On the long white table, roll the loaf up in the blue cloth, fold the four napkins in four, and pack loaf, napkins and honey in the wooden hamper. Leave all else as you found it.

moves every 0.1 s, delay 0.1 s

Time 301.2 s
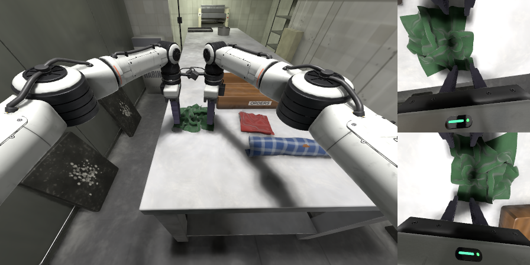C546 R515602370500600499519501598036e552536304 L479602370500600499502499400037e444535304 E500545

hold
hold
R500503501 L499504498
R500506501 L498508495501500500500e488498501
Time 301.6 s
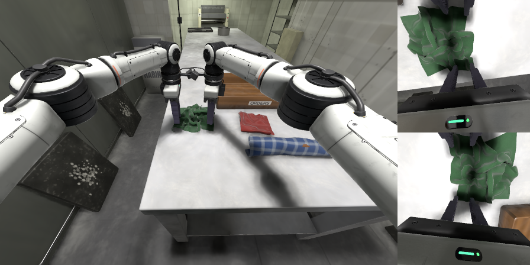C546 R515602370500600500519500598036e552536305 L478602370500600500502500400037e444534304 E500545

R500509501 L498510495
R500510501 L498510497
R500511500 L500511498
R500511500 L500511500
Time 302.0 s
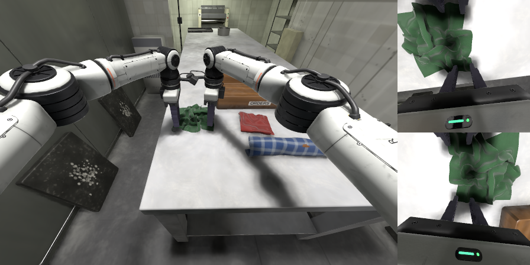C546 R516605370500600500519500598036e552538305 L478606369500600501502501400037e439535304 E500545

R500511500 L499511500
R500511500 L500510500
R500507500 L500507500
hold
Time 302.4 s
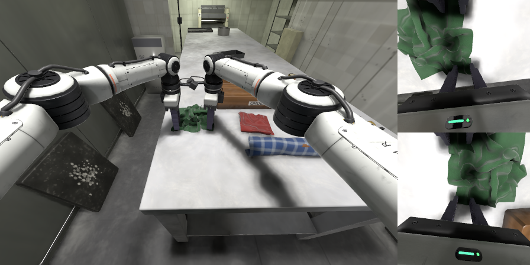C546 R515610370500600500519500598036e552541305 L478610369500600501502501400037e439537304 E500545

R500500501
hold
hold
L500500500
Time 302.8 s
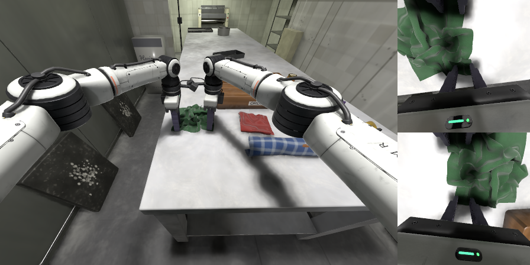C546 R515611371500600500519500598036e551541305 L478611369500600501502501400037e439538304 E500545

R500502500 L500502500
R500504500 L500503500
R500505500 L500503500
R500504500 L500503500
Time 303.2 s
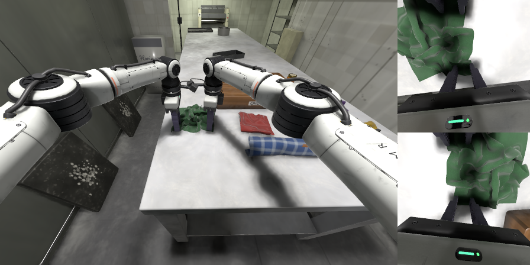C546 R515612371500600500519500598036e551542305 L478612369500600501502501400037e439538304 E500545

R500505500 L500504500
R500506500 L500505500
hold
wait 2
R500505500500500500493 L500505500500500500492
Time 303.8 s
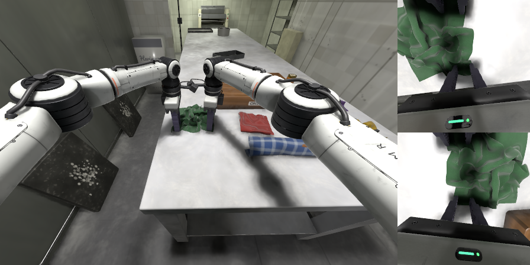C545 R515612371500600500519500598036e551542305 L478612369500600501502501400037e439538305 E500545

hold
R500506500500500500493 L500505501
L500504501
hold
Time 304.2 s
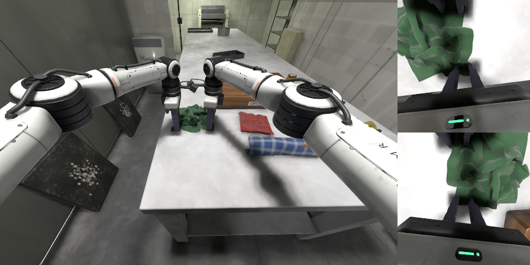C545 R515612371500600500519500598029e552542305 L478612369500600500502500400029e439538305 E500545

hold
R500505502500500500495 L500505502500500500495
hold
R501506502500500499494 L500505502500500501495
hold
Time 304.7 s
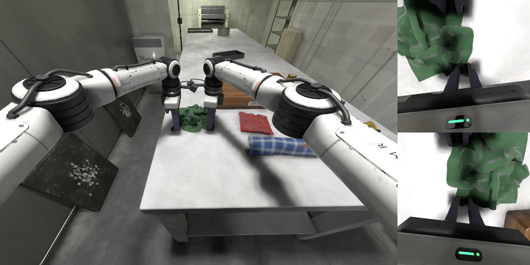C545 R515612371499600500519500598025e552542305 L478612369500600500502500400025e440539305 E500545

R501506502500500500495 L500504502500500500494
R501506503 L500504503
R501506503500500500495 L500505503500500500496
hold
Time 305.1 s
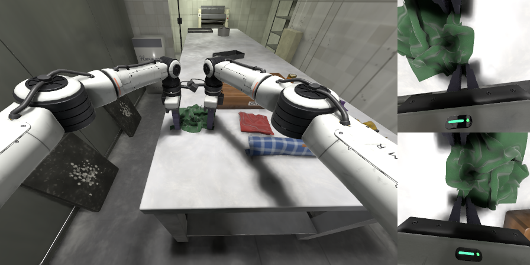C545 R515612371500600500519500598014e551542305 L478612369500600500502500400014e440539305 E500545

L500506502
hold
R500506502500500500497 L500506502500500500496
hold
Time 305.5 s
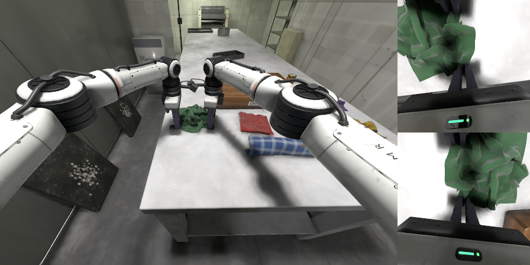C545 R515612372500600501519500598010e550542305 L478612370500600500502500400011e441539305 E500545

R500506502499500500495 L500505502
hold
R501505502 L500506502500500500495
R501506502
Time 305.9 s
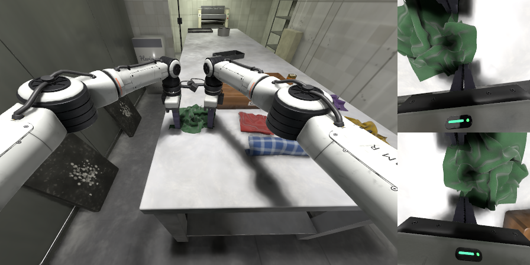C545 R516612372500600500519500598002e548542305 L478612370500600500502500400004e441539305 E500545

hold
L500505502
hold
hold
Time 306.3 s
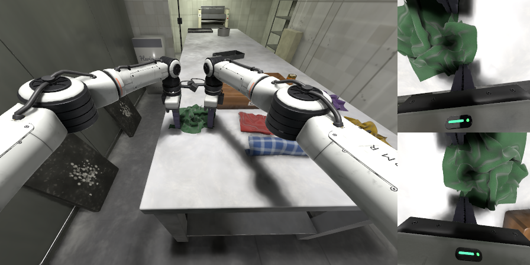C545 R516612372500600500519500598002e548542305 L478612370500600500502500400002e442539305 E500545

hold
R503496499500498499500 L499496499
R506487496500496499500 L498486497
R508479494500495500500 L498478496
R508476493500495501500 L499477493
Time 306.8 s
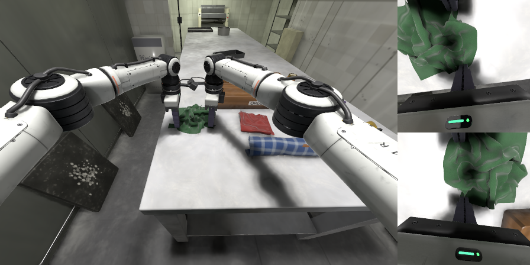C546 R517609371501600500516500599002e553540305 L477609369500600501502501400002e439537304 E500545

R507478492500496500500 L499479493
R506480491500496500500 L499481491
R506481488500497500500 L499481489500500500500
R506481486501498500500 L500481487501501500500
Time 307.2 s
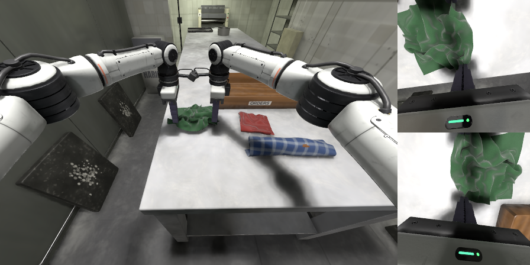C546 R520600367500600501509499600002e563535305 L477600366500600501502501400002e435532303 E500545

R506482486501498500500 L499482487e485485494
R506482487500498500500e517486496 L499483487501500500500
R505482487500498500500 L499483487
R505481487501498500500 L499482487501500500500
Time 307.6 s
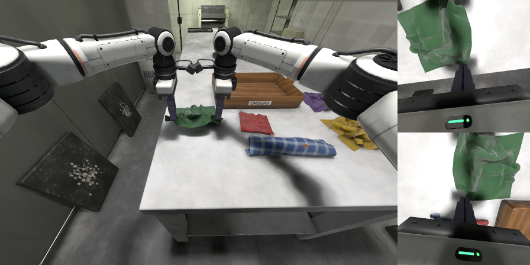C546 R523591362500600503506497600002e573529304 L477591361499600503501503400002e428526301 E500545

R506482487501498500500 L500482487
R506482487501498500500 L500482487501500500500
R506481487501498500500 L499483487
R506482486501498500500 L499482487501500500500
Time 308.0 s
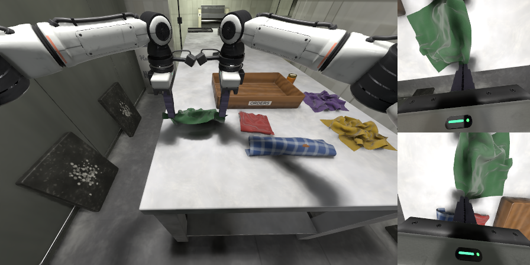C546 R525583356500600505503495600002e580525302 L476583355499600505502505400002e423521299 E500545

R505482486501498500500 L499482487
R505482486500498500500 L499482486501500500500
R505482486500498500500 L499483486501500500500
R504483485501499500500 L500484485501500500500
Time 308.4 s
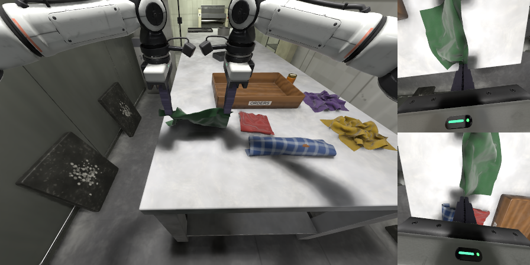C546 R528575350500600507500493600002e586521300 L476576349499600507502507400002e419517296 E500545

R503484484502499500500 L500485483501500500500e492488492
R503484483e510488492 L499484483502500500500
R503484482501500500500 L499484483
R503484483502500500500 L500484483501500500500
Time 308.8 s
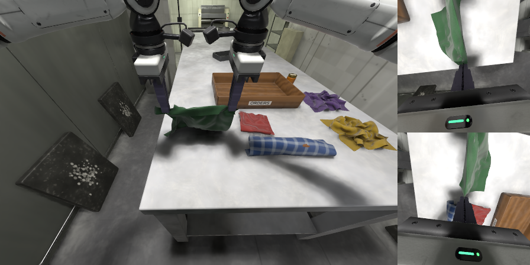C546 R529567343500600510498490600002e591517297 L476568342499600510502510400002e415512293 E500545

R502485483502500500500 L500485483501500500500
R503485483 L500485482502500500500
R503484483501500499500 L499484482502500500500
R502484483502500499500 L499484483
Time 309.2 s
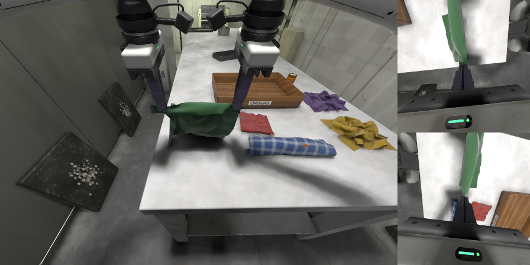C546 R531560335500599513499487599002e595513293 L476561334500599512502512401002e412509289 E500545

R503484483502500500500 L499484483501500500500
R503485483501500500500 L500485483502500501500
R503485482501500500500e506485489 L500485483502500501500
R503484482e506480485 L499485482501500501500
